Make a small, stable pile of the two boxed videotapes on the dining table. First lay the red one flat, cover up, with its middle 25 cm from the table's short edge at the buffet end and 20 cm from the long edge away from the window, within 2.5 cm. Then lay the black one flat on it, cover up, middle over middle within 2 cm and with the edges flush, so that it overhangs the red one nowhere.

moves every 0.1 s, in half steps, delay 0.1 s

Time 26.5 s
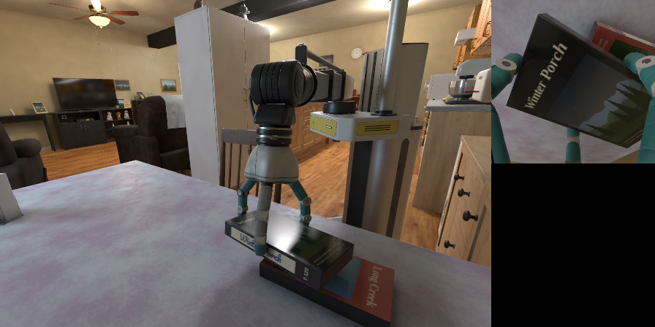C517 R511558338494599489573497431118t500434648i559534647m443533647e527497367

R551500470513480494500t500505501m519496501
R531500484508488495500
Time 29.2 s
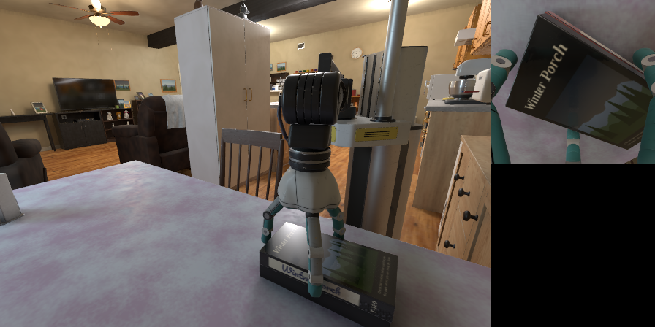C517 R524564332500600499583499444140t500424648i569540647m433539647e533502355

Rt500497500
R500498500t500498499m499500500
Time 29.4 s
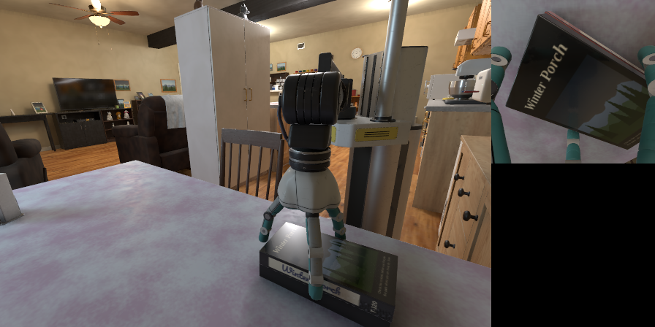C517 R524564332500600499583499444142t500420647i571541647m430541647e533502355

R500492500e502492501
R500478500e502478501
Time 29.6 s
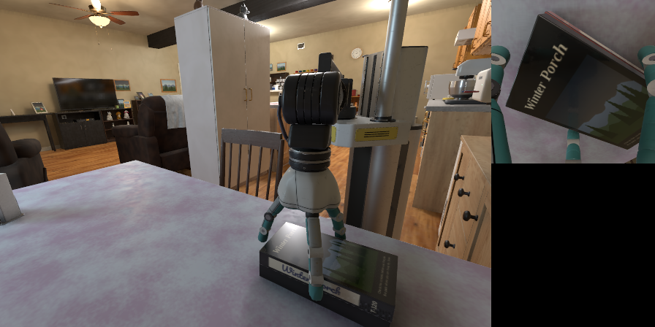C517 R524564332500600499583499444142t500418647i571541647m429541647e533502355

R502460501e502464501
R502448501e502456501
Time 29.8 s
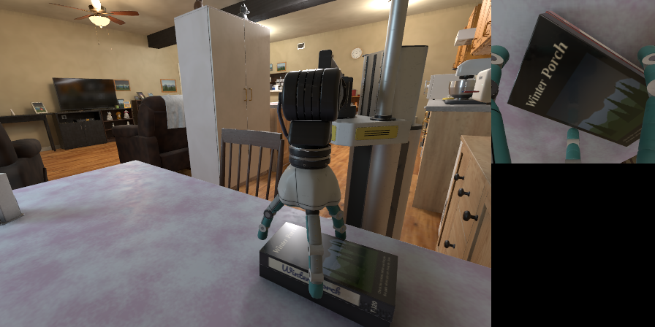C517 R524562332500600499583499444142t500418647i571541647m429541647e533500355

R500440500e500454500
R500442500e500456500
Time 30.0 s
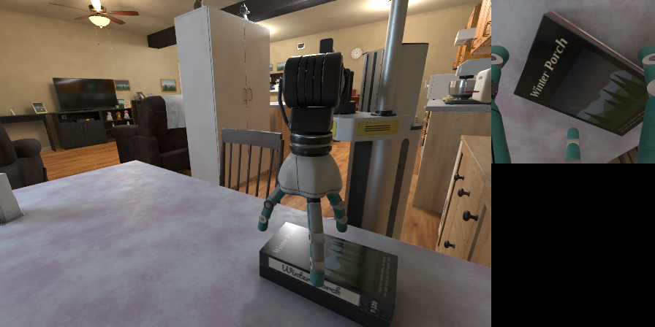C517 R524557332500600499583499444142t500418646i571541647m429541647e533495355

R499442502e500456500
R499442502e500456500
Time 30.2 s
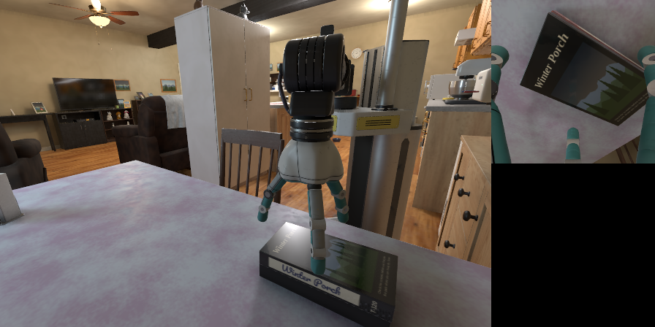C517 R524552332500600499583499444142t500418646i571541647m429541647e533490355

R500446500e500456500
R500458500e501458498
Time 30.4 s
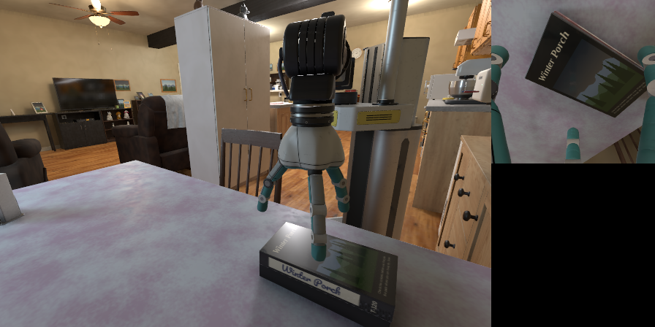C517 R524547332500600499583499444142t500418646i571541647m429541647e533485355

R500476500e501476498
hold
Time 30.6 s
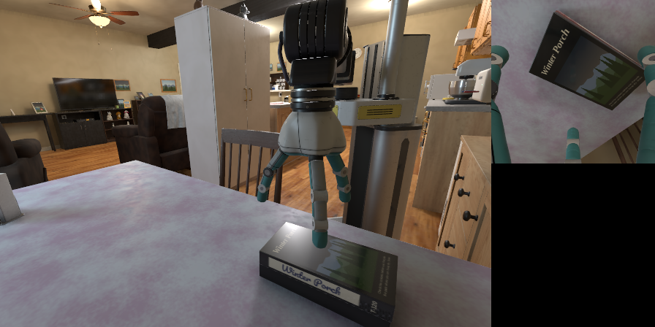C517 R524542332500600499583499444142t500418646i571541647m429541647e533481355

hold
R500500500
